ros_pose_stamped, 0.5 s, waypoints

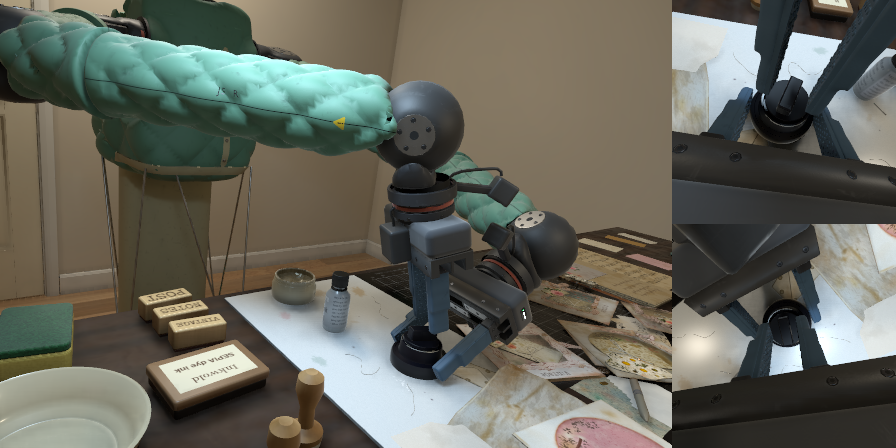R 1018 -85 69, 9 25 -97, 93 -36 0, 27. L 1017 -86 23, -11 -81 -57, -99 13 0, 65. Camera 1307 -478 285, -74 62 -26, 61 78 12
right_pose: {position: {x: 1.0185, y: -0.0852, z: 0.0694}, orientation: {x: -0.817, y: -0.561, z: -0.107, w: 0.076}}
right_gripper: {position: 0.0270}
left_pose: {position: {x: 1.0173, y: -0.0857, z: 0.0225}, orientation: {x: 0.583, y: -0.667, z: 0.305, w: 0.350}}
left_gripper: {position: 0.0654}

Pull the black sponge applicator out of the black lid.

right_pose: {position: {x: 1.0182, y: -0.0862, z: 0.0575}, orientation: {x: -0.816, y: -0.563, z: -0.107, w: 0.076}}
left_gripper: {position: 0.0556}
